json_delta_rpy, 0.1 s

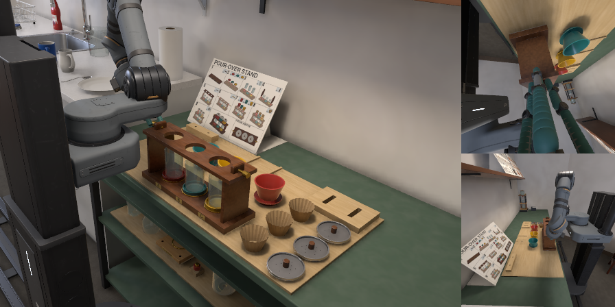R 317 121 972, 0 -69 -72, 86 36 -35, 31. Base. Camera -359 -934 1500, 62 63 -46, 73 -68 5

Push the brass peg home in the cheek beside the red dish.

{"arm": {"position": {"x": -0.2, "y": 5.9, "z": 6.0}}}
